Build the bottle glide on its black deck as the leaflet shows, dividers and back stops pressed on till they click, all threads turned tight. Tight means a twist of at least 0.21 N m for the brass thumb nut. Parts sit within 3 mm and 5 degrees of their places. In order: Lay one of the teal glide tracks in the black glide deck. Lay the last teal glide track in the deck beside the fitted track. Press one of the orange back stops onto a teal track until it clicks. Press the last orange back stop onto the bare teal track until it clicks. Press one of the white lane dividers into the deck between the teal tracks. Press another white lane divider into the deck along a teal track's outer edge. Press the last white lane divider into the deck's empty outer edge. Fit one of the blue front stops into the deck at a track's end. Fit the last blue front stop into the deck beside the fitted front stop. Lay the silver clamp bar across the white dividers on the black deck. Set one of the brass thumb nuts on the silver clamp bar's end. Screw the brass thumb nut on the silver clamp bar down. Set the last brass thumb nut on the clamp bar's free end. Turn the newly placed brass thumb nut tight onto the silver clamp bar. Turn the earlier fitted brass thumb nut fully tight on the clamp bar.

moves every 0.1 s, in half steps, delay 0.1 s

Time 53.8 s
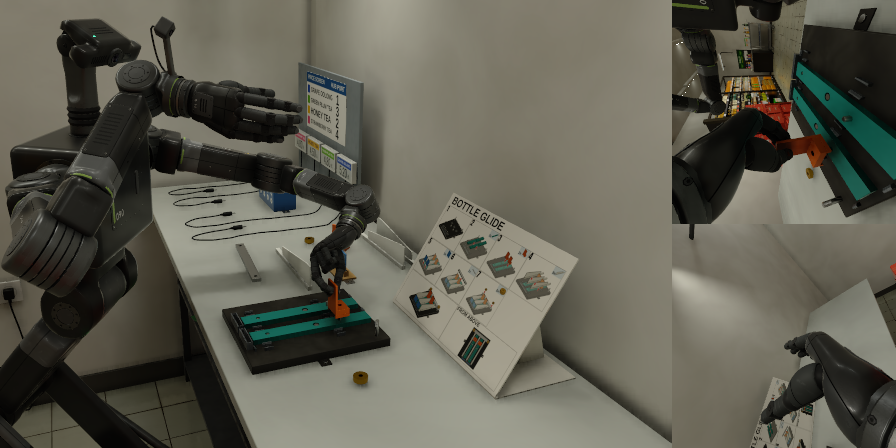C520 R483542508590511543542508410096t515488623i521606624m504606625r487607622l472604602e408586455 L505652565519567428596504529000t515458624i523444625m506445625r490457556l478458551e464613654

L502506501
L500508503499500502500
L497508503t503461476
L499508502
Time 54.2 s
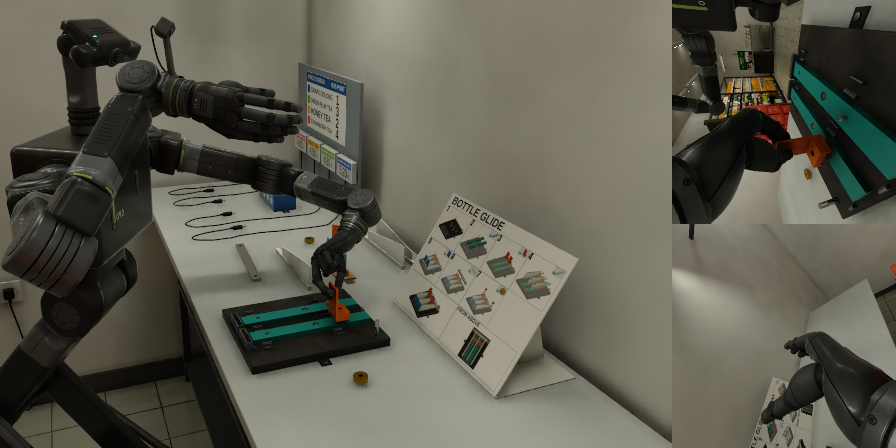C520 R483542508590511543542508410096t515488623i521606624m504606625r487607622l472604602e408586455 L506654564518567428596505528000t515458624i523444625m506445625r490457556l478458551e464614653

L499508502
L499508502e501496496
L497508503
L499508502
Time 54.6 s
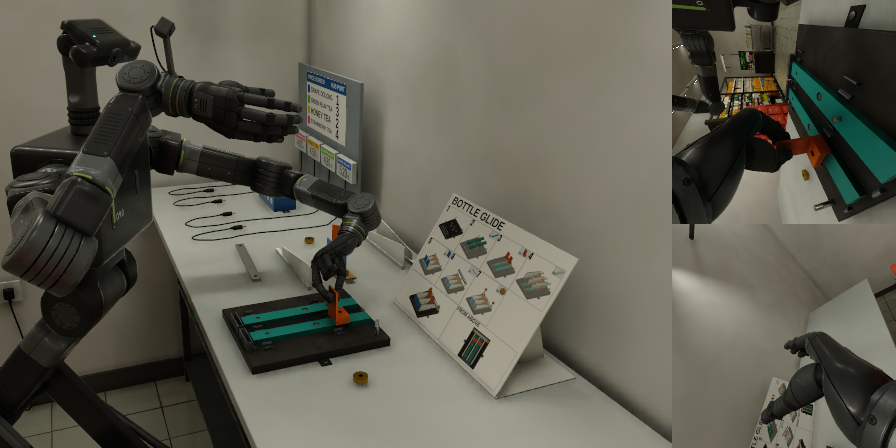C520 R483542508590511543542508410096t515488623i521606624m504606625r487607622l472604602e408586455 L506656564518567428596505528000t514458624i523445625m506445625r490457556l478458551e464615652

L499510504
L500508503
L502508504
L502512504
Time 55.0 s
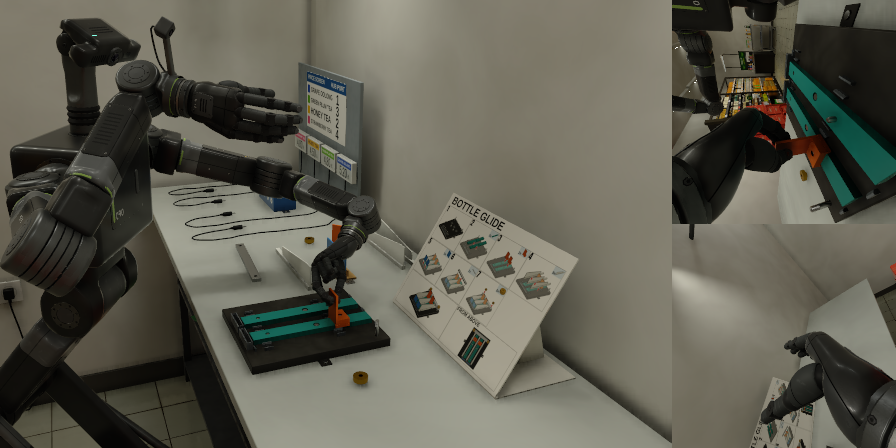C520 R483542508590511543542508410096t515488623i521606624m504606625r487607622l472604602e408586455 L506658564518566427596505528000t514458624i523445625m506445625r490457556l478458551e464615652

L503516505
L503520505
L505522507
L506526508
